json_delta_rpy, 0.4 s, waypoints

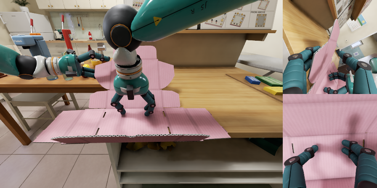R 476 21 841, 25 -4 -97, 2 -100 4, 62, tips 0 -40 145, 12 39 146, -12 39 147. L 617 140 955, 39 -92 -7, -50 -27 82, 44, tips 0 32 146, 12 -31 146, -12 -29 146. Base. Head 0 30. Camera 197 0 1064, 87 0 -50, 0 -100 0

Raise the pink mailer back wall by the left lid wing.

{"right": {"position": {"x": -0.7, "y": -1.5, "z": -8.8}, "rotation": {"roll": -0.5, "pitch": 0.2, "yaw": 0.1}, "grip": 0.54, "thumb": {"thumb_x": 0.0, "thumb_y": -5.7, "thumb_z": 0.9}, "index": {"index_x": 0.0, "index_y": 0.4, "index_z": 0.0}, "middle": {"middle_x": 0.0, "middle_y": 0.2, "middle_z": 1.1}}, "left": {"position": {"x": 2.8, "y": 0.0, "z": -2.4}, "rotation": {"roll": 0.0, "pitch": 0.1, "yaw": 0.1}, "thumb": {"thumb_x": 0.0, "thumb_y": -0.1, "thumb_z": -0.1}, "index": {"index_x": 0.0, "index_y": -0.1, "index_z": -0.1}, "middle": {"middle_x": 0.0, "middle_y": -0.4, "middle_z": -0.5}}, "base": {"forward": 0.3, "left": 0.4, "turn_left": 0.0}}
